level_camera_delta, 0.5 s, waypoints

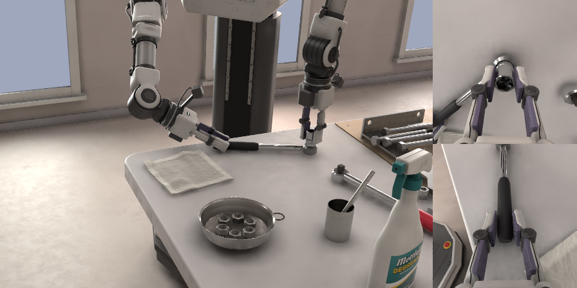R 40 685 1395, 89 46 -1, -1 1 -100, 22. L 261 657 1392, 0 100 0, 70 0 -72, 26. Camera 706, 2 44 90, 100 -4 0

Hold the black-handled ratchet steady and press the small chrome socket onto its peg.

R499500500500500500478 L500514500500500500490
